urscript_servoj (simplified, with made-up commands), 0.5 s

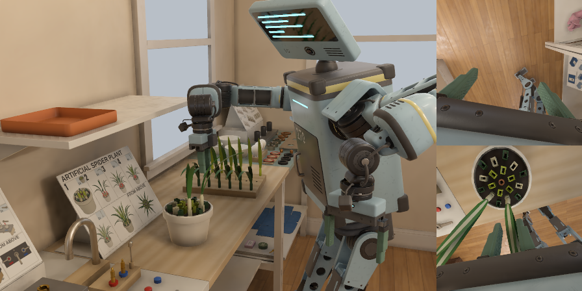R joints 104 16 -89 94 -85 90 109, 426 -12 263, -4 3 -100, -51 -86 -1, 26. L joints 56 133 -73 136 97 -58 45, 137 524 227, -1 2 -100, 63 -78 -2, 110. Torso joints 504. Base. Camera 517 1375 686, -9 -97 -24, -99 10 -2
right: servoj([1.8089, 0.2749, -1.5541, 1.6491, -1.4826, 1.5746, 1.9056])
right: rq_move(194)
left: servoj([0.9805, 2.3232, -1.2703, 2.3815, 1.7006, -1.0056, 0.7881])
left: rq_move(0)
set_torso([0.504])
set_base([0.000, 0.000, 0.0000])

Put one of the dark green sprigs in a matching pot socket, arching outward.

right: servoj([1.8601, 0.3272, -1.5124, 1.6967, -1.4275, 1.6229, 1.9490])
left: servoj([0.9801, 2.3235, -1.2695, 2.3837, 1.6993, -1.0059, 0.7908])
set_base([0.000, 0.000, -0.0001])
